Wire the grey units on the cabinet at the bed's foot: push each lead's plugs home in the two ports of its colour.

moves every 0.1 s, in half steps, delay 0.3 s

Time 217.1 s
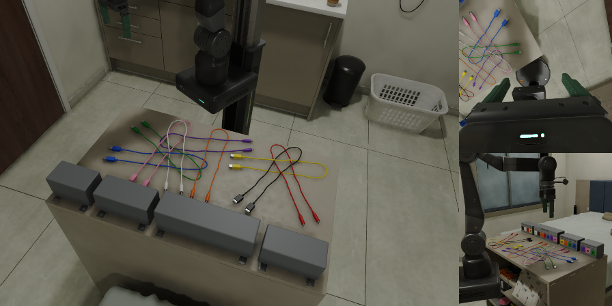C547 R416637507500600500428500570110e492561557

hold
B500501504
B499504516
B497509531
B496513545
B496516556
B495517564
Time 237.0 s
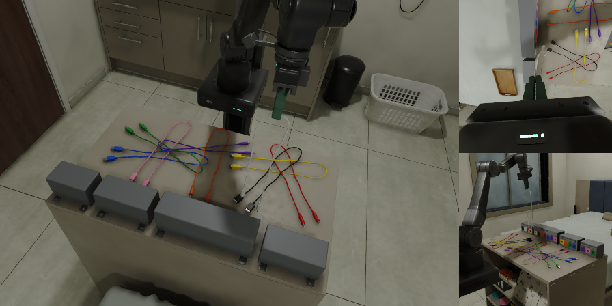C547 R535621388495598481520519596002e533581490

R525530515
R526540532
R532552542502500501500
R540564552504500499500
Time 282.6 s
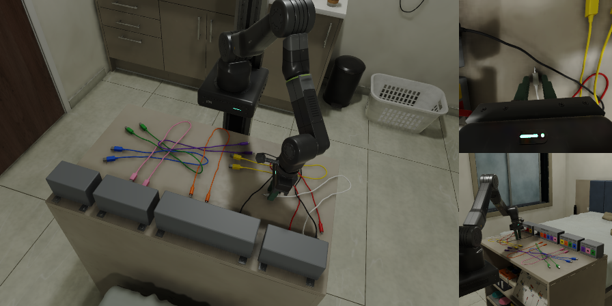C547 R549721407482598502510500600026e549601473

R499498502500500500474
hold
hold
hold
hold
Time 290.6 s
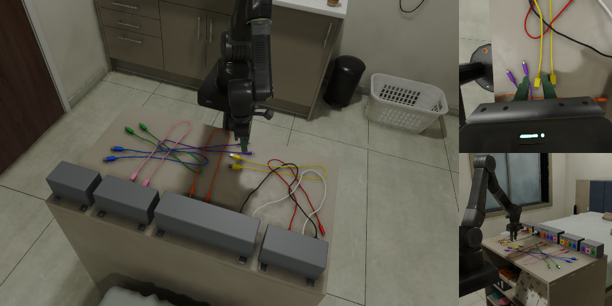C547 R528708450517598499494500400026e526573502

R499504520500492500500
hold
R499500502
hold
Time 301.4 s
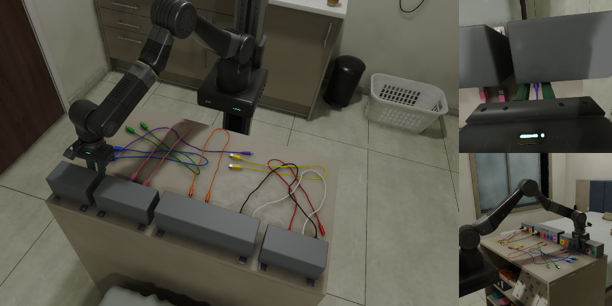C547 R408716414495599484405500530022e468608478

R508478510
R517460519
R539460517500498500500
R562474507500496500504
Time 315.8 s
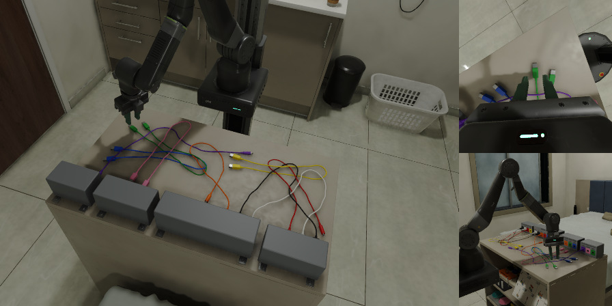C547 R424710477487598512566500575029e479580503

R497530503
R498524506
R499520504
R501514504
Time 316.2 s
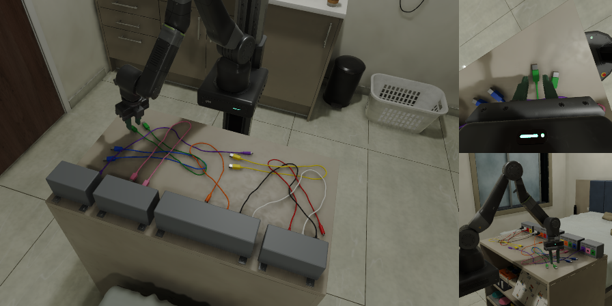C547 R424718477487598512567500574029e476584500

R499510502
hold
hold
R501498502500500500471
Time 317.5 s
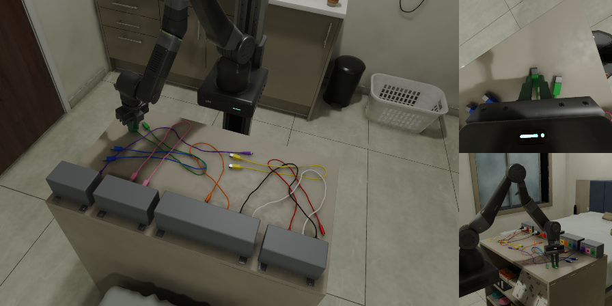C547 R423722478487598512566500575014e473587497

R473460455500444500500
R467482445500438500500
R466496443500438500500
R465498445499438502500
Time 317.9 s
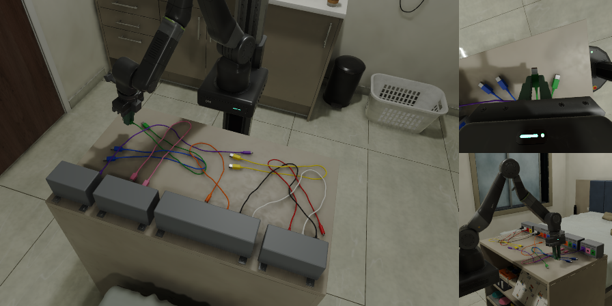C547 R420709473484599507543500590014e478581503

R469498448499436502500
R471498448498436499500
R470500450498436499500
R468500450500436500500
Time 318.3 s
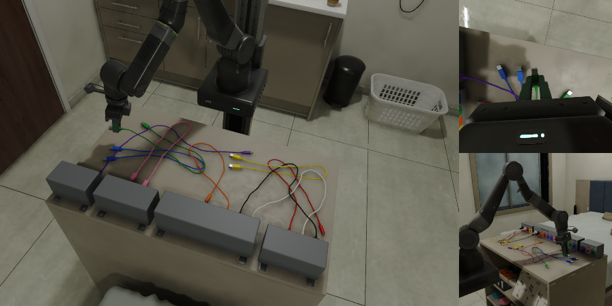C547 R412708461483598500496499600014e476584500

R469498448500436500500
R467498445499436502500
R467498445499436502500
R465500440500438500500
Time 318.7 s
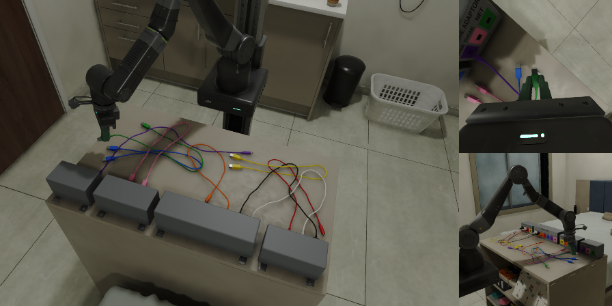C547 R405708449485599492449500586014e471589496

R462506436500440500500
R462514436498444499500
R470522450498462501500
R482528468499482502500
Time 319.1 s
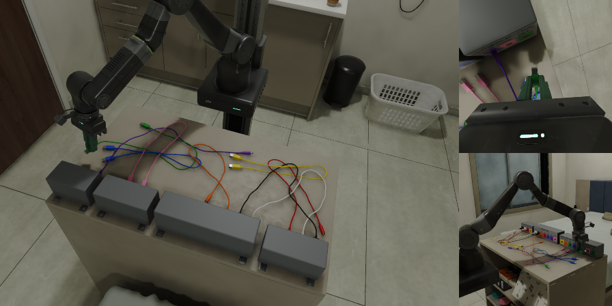C547 R397708436491599486415500552014e465597491

R492520483
R498510493
hold
hold
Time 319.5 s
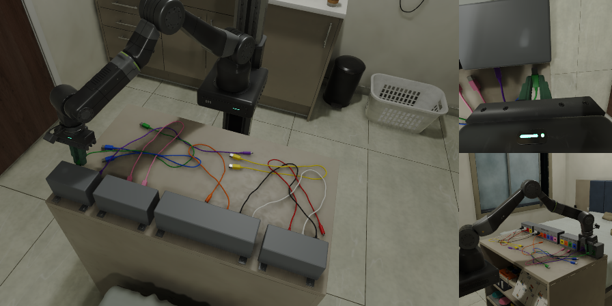C547 R391714426495599484405500530014e459609484

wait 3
R499500496
R499500489500498500500
R498500485
R498498485
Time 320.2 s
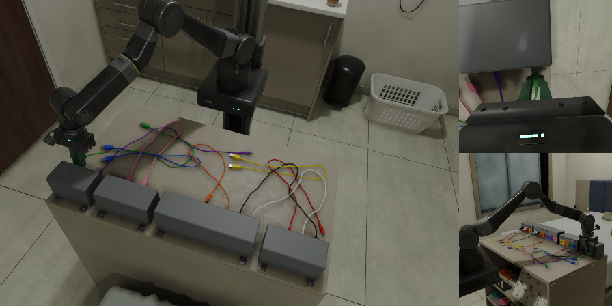C547 R390715425494598484405500531014e458610483

R498498491
hold
hold
hold
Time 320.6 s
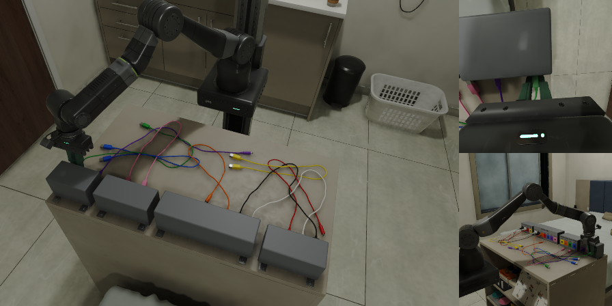C547 R389715422495599484405500530014e458613482

R498500485
R493500473
R494500476
hold
hold
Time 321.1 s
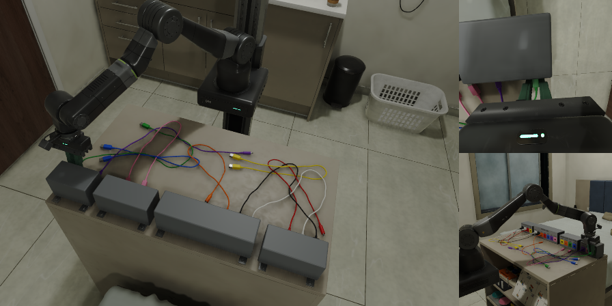C547 R389715421495599485405500530014e457614481

hold
R499500496
R503500503
R502500499
R500500492
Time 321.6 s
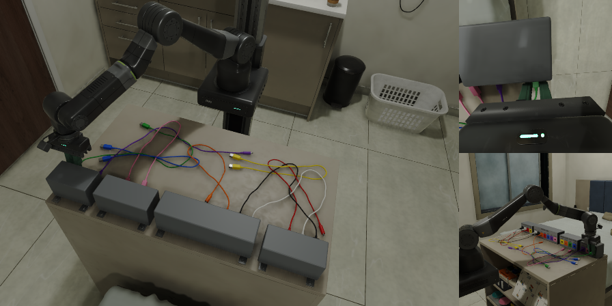C547 R389715420495599485405500530014e457616480

R501500490498500499500
hold
hold
R501500496498500501511
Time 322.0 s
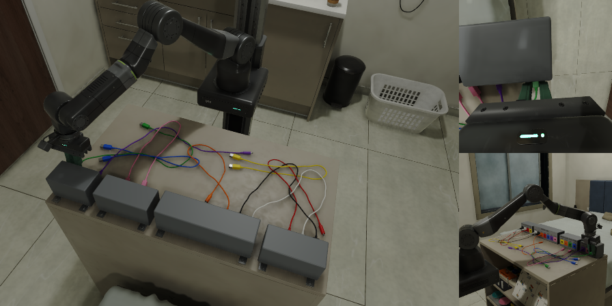C547 R389715420495599485405500530014e457615480

R502500501
hold
hold
hold
hold
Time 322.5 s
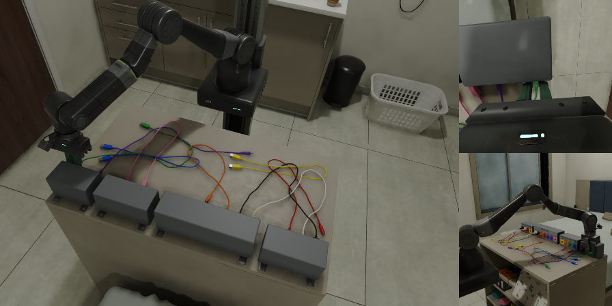C547 R389715420495599484405500530014e457615480

hold
hold
hold
R509476513
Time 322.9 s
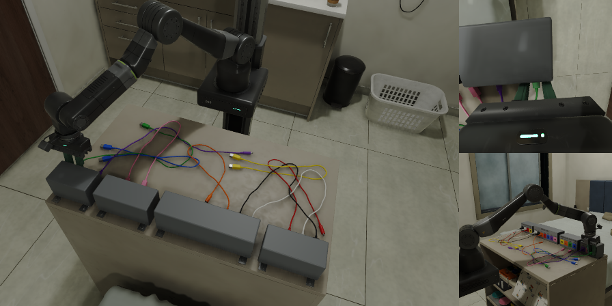C547 R389715420495598483405500530025e457614480

R519456520
R544460514500498500500
R570476501500494500504
R594488489500492500500
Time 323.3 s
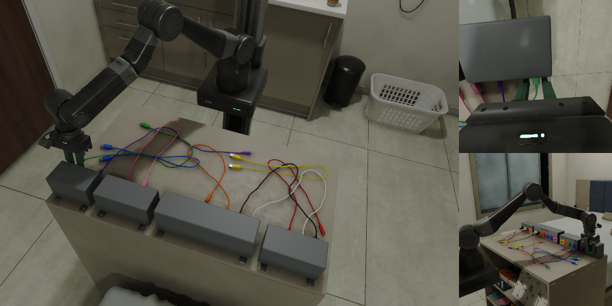C547 R390712422495598483405500530025e458613482

R609496480500488500500
R615498480500486500500
R617498480500488500500
R613500481500488500500
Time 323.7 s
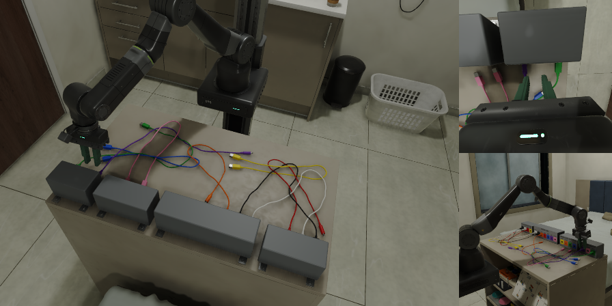C547 R407708421495598483403500525025e467602484

R606504484501490498500
R586508488501492498500
R562510492
R538508496500498500500
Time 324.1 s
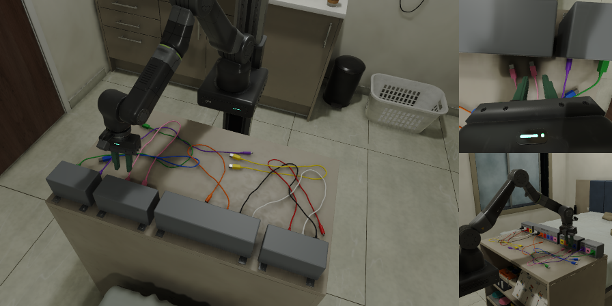C547 R432708416497598483401500516029e480594483

R521504500
R508502500
hold
hold
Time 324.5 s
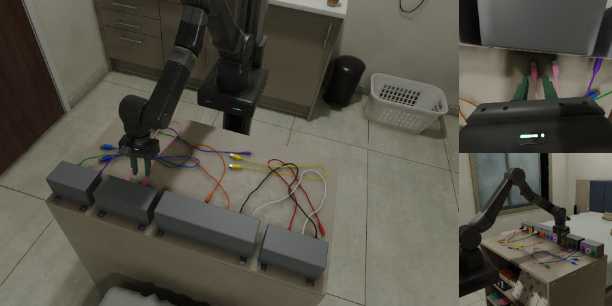C547 R444710415497598483401500513029e488592481

hold
hold
R500518500500498500500
R501536496
R502538494500498500500
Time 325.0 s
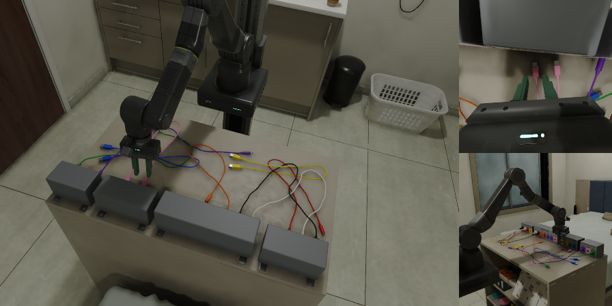C547 R444710414498598483401500513029e488592481

R501532496
R501524498
R501520498
R501514498
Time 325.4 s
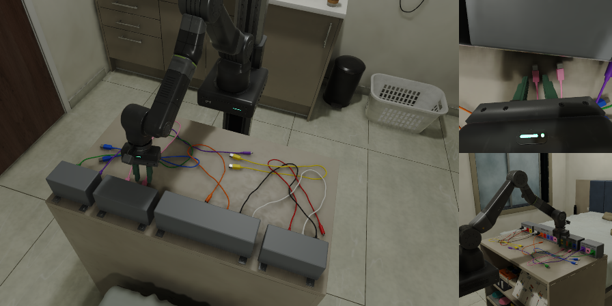C547 R444718413498599483401500511029e487596478

R500510500
R502506501
hold
hold
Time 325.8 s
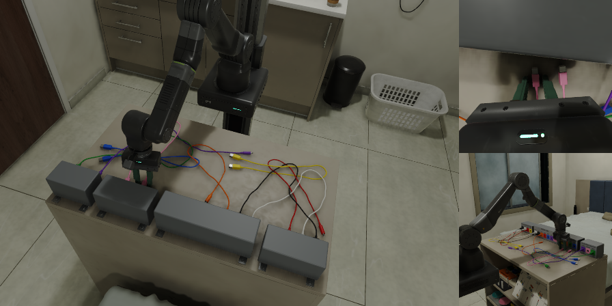C547 R444722412498599483401500511029e486599475

R501498502500500500471
hold
hold
hold
hold
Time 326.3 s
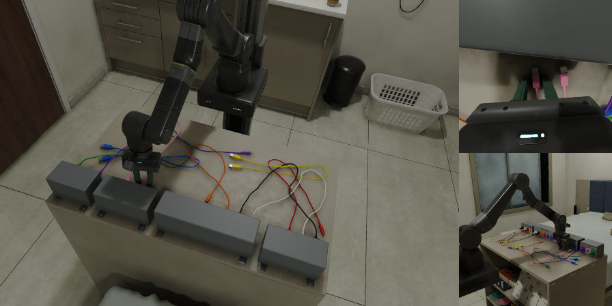C547 R444723412498599483401500511029e486599475

hold
R499470502500502500500
R497442503500504500500
R483432508500510500500
R461440512500516500500
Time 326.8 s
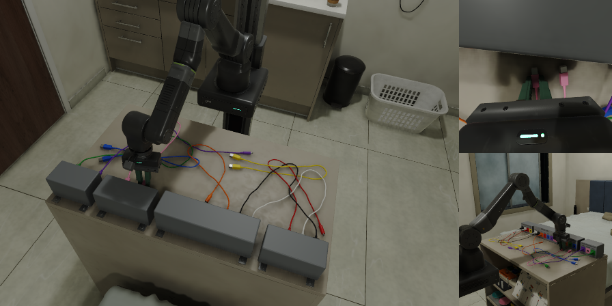C547 R444723412498599483401500511014e486599475

R430462522500520500500
R402486531500520500500
R389496534500514500500
R389500536500508500500
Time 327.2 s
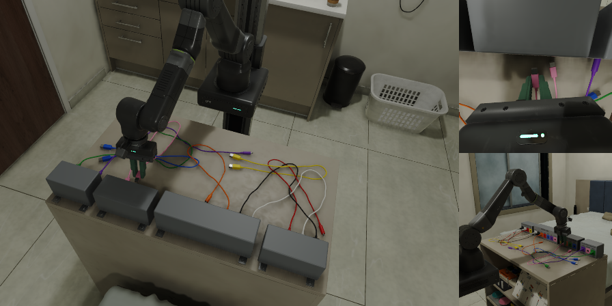C547 R440710414497599483402500518014e486593481

R396504532
R408512525
R435522509
R461532498
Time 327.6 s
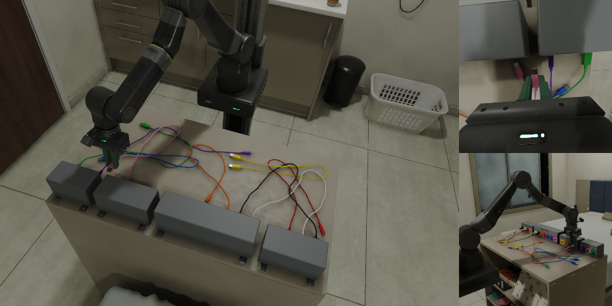C547 R416708421496599484404501529014e474597484

R483526493
R495514495
hold
hold
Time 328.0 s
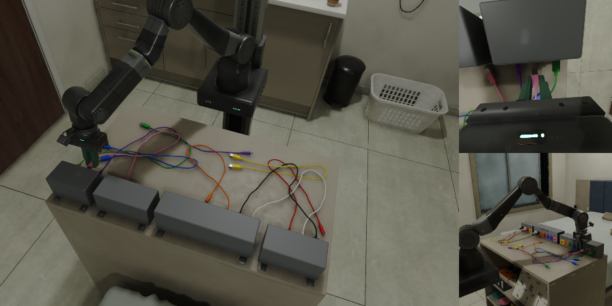C547 R401713423496599484404501529014e464605483

hold
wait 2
R499498496
R497498489499502502500
R496500484
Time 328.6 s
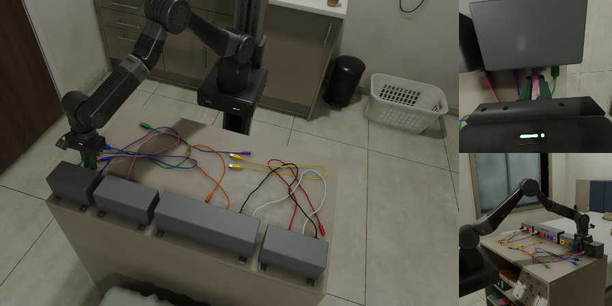C547 R400715422495599484404500530014e463607482

R498498485
R498498491
hold
hold
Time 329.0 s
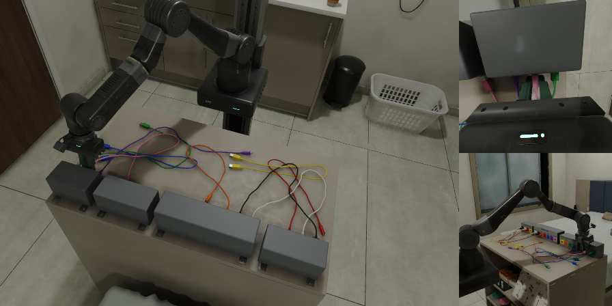C547 R399715420495599484405500530014e463609481

hold
R496498484
R493498471
R494498476
hold
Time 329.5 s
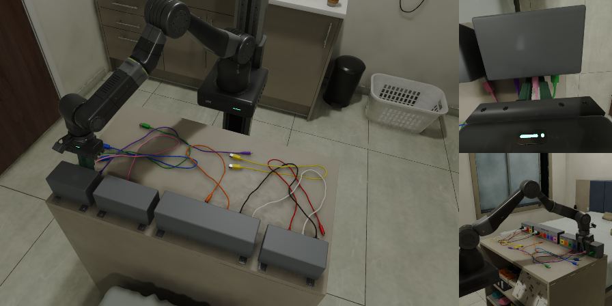C547 R399715419495599484405500530014e463609480

R494500484
R495500486
R499500496
R501500502
R500500500
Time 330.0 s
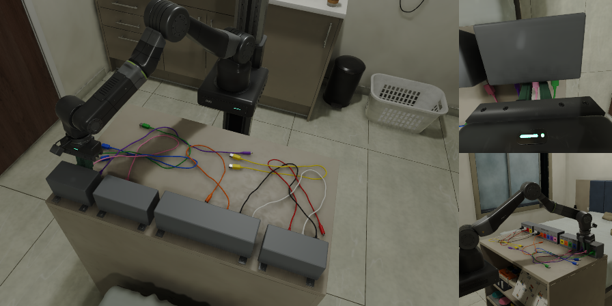C547 R398715417496599485405500530014e462612478

R500498494
R500498492
hold
hold
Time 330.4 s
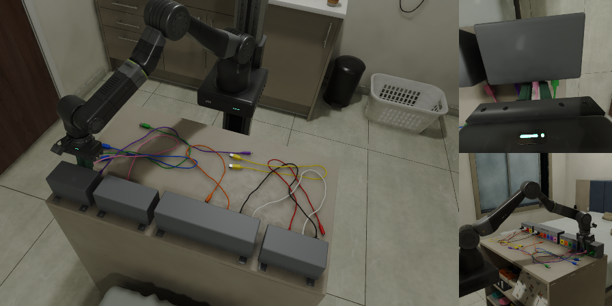C547 R398715417495599484405500530014e463611479

R499500496498500501511
R500500500
R502498501
R503498503
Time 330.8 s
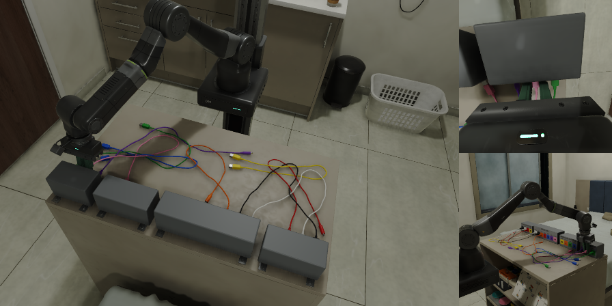C547 R398715417495599484405500530014e462611479

R503496503
R501498502500500500500
R502498501
hold
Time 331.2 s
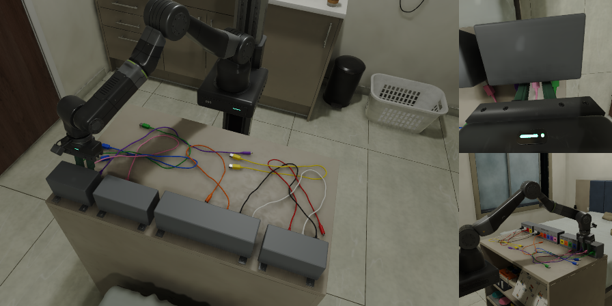C547 R398715417495598484405500530025e463611479

hold
R509474513
R521456520
R550460514500502500500
R577478498
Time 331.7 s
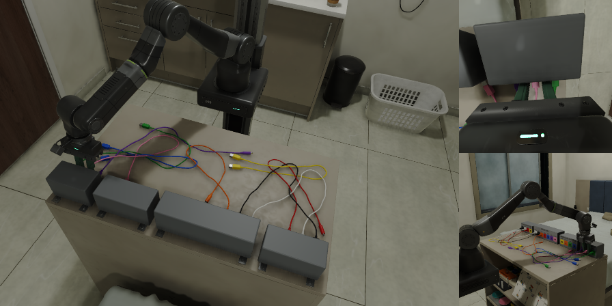C547 R398715417495599484405500530025e463611479

R601490486500504500500
R617496480500506500500
R622498480500506500500
R622498480500506500500
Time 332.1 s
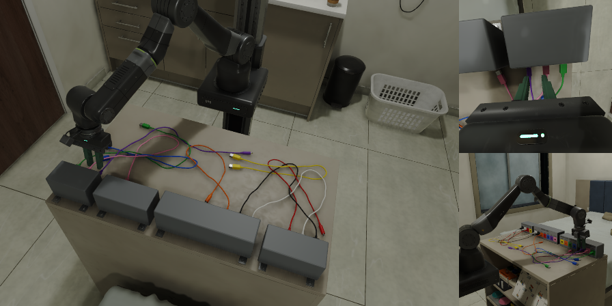C547 R408708419495599484405500531025e470601482

R622498478500506500500
R622498478500506500500
R622498480501508498500
R622498480501508498500
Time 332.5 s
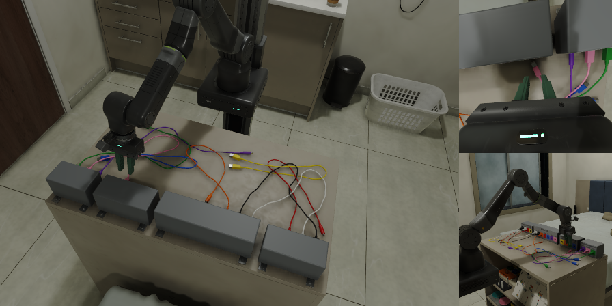C547 R434708414493598484407500536025e485593481

R622498480498506499500
R622500480498506499500
R617502480500506500500
R611504481501504498500
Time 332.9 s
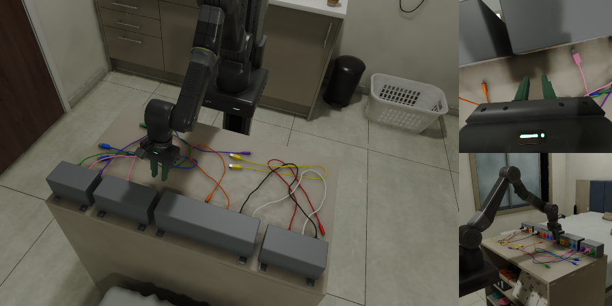C547 R462708409493599485409500541025e500589480

R591508486501502498500
R567510491500502500500
R541508495
R521504500
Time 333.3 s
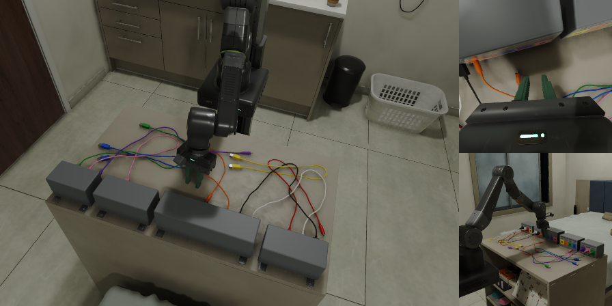C547 R488708404492598485411500545025e514588479

R508502502
hold
hold
hold
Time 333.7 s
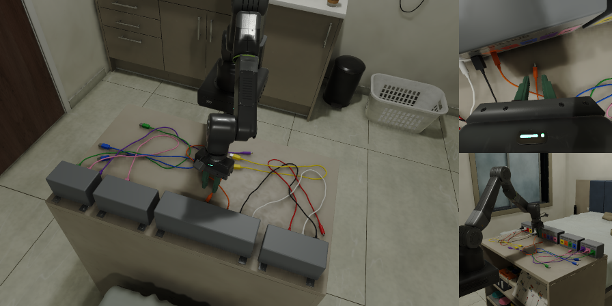C547 R499710403491598485411499546025e519590478

hold
hold
hold
R498498501
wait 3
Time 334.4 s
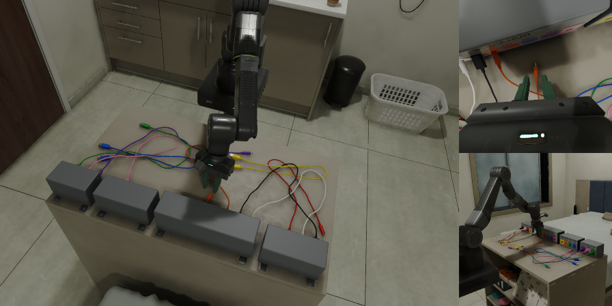C547 R499711403492598485411500545025e519590478

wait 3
R496518499
R495536496
R495538495
R497530497
R499524498
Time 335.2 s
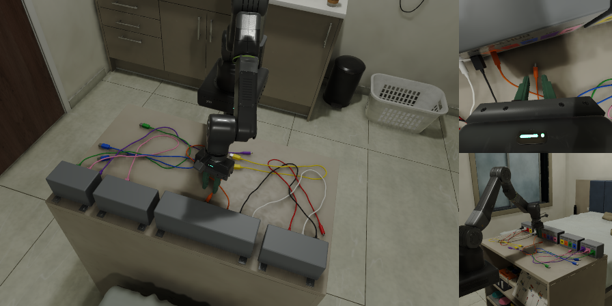C547 R498712403492598485411500545025e519591477

R498520499
R498516499
R498510499
R500504500
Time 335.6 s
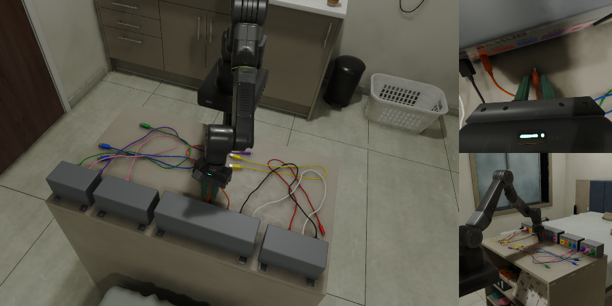C547 R498720401492598485411500545025e519595472

hold
R499498502498500499475
hold
hold
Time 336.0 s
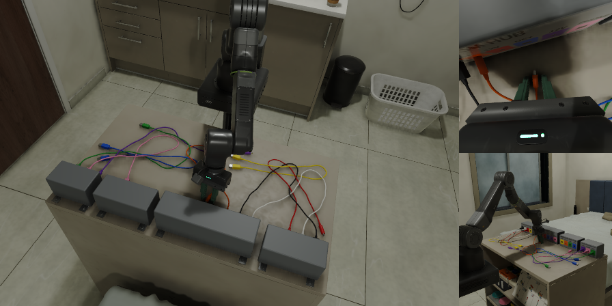C547 R497723401492598485411500545025e518597471

hold
hold
hold
R497474503
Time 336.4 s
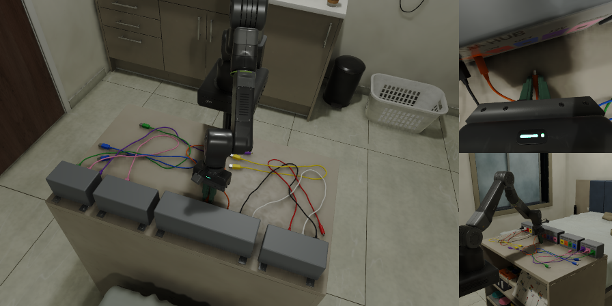C547 R497723401492598484411500545011e518597471

R488450505500498500500
R466446509500496500500
R439460512500494500500
R411480515500490500500
R393496520500488500500
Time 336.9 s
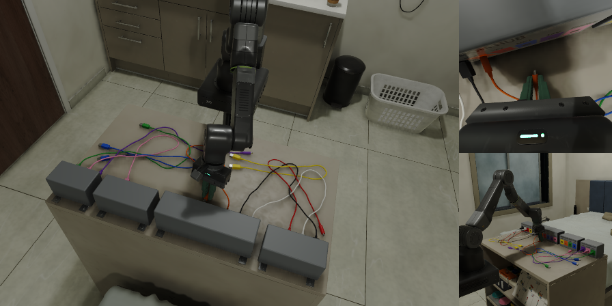C547 R496717401492598484411500545011e518594473

R386502523500488500500
R388502521500488500500
R393504518499490502500
R403504515499492502500
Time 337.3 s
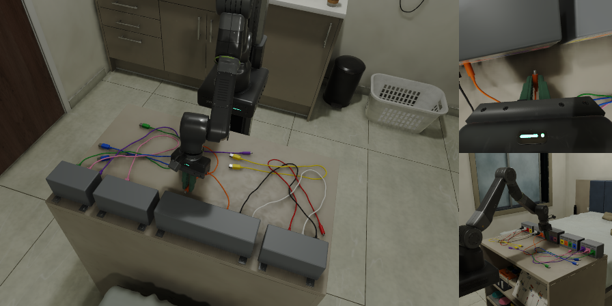C547 R478712404493598483408500538011e508591477

R426506505
R449508496500498500500
R472506495
R488502497
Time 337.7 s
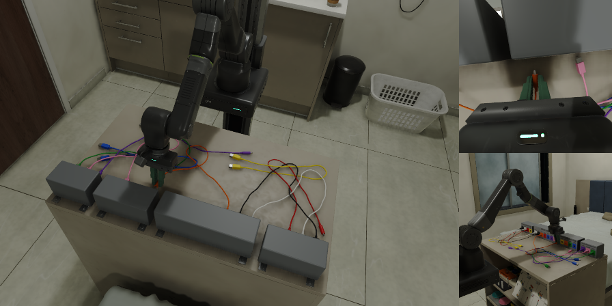C547 R454713408495598483405500531011e494594477

R496500499
hold
hold
hold
